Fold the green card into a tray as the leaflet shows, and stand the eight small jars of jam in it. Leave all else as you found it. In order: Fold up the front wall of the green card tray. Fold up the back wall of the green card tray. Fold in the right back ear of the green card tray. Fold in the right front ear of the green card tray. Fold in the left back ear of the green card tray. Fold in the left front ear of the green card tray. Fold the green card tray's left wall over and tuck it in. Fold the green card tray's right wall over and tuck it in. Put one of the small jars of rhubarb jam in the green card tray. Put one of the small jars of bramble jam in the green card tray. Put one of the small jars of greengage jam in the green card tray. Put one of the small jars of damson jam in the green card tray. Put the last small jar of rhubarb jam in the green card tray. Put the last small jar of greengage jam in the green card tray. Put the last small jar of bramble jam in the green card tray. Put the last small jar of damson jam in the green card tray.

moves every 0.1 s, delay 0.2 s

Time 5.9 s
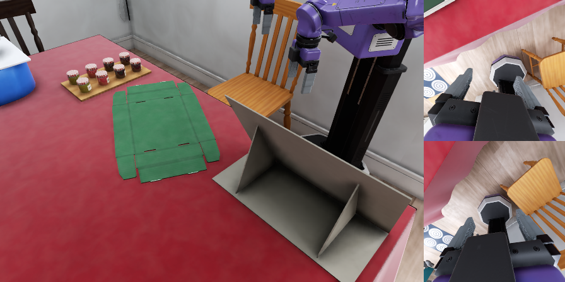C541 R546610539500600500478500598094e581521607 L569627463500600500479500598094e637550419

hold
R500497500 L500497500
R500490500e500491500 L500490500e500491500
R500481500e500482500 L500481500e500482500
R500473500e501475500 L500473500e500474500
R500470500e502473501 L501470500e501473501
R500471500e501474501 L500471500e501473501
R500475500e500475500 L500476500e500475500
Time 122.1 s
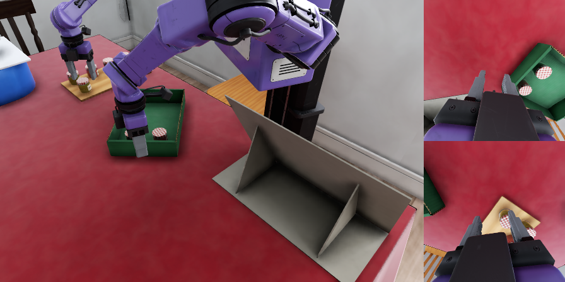C541 R380641499500600500400500501060e441550544 L453636395500600500465500594040e509531357

hold
hold
hold
hold
R500500500
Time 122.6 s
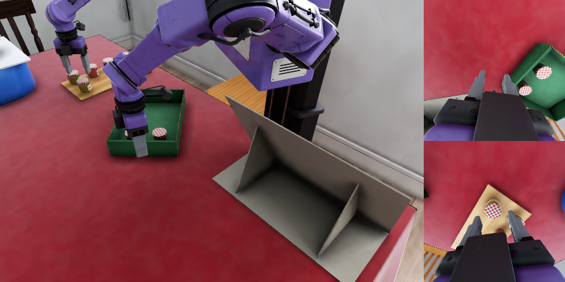C541 R374641507500600500400500501060e441553546 L453636395500600500465500594040e509531357

R500507500
R501518500
R502529500
R501535500
R501534500
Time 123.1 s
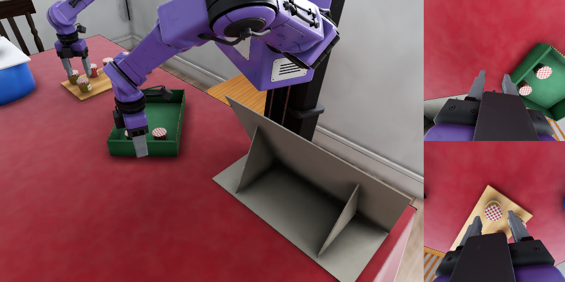C541 R374644507500600500400500501060e440554545 L453636395500600500465500594040e509531357

R500529500500500500500
R500519500
R500510500
hold
hold
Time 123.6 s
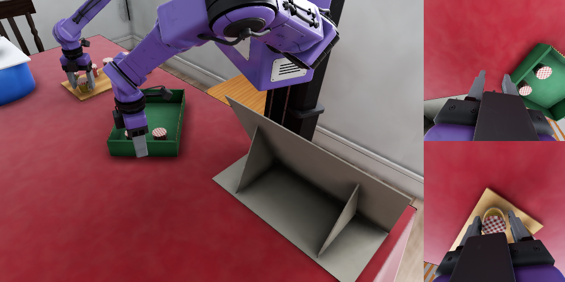C541 R374657507500600500400500501060e438560542 L453636395500600500465500594040e509531357

R501500500500500500460
R501500500500500500460
R500499500500500500460
R500500500500500500490
R500500500500500500490
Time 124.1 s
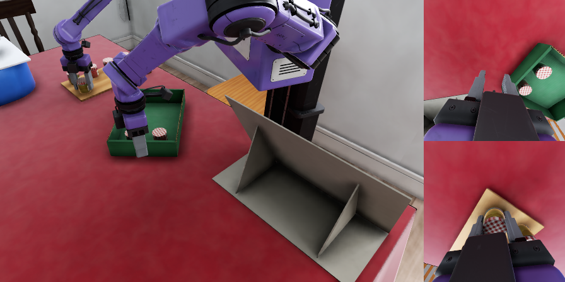C541 R374657507500600500400500501045e438561541 L453636395500600500465500594040e509531357

R500500500500500500490
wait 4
R500481500e503492507
R502462499e506481512
R509449493e509473516
R521451486
R534466475
R544482468
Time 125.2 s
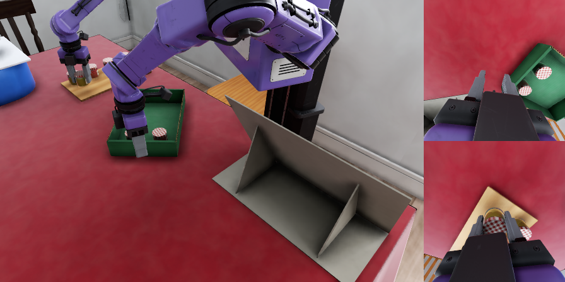C541 R375648506500600500400500501045e440555545 L453636395500600500465500594040e509531357

R550495464
R552498462e504486499
R553499462
R554499462
R554499462
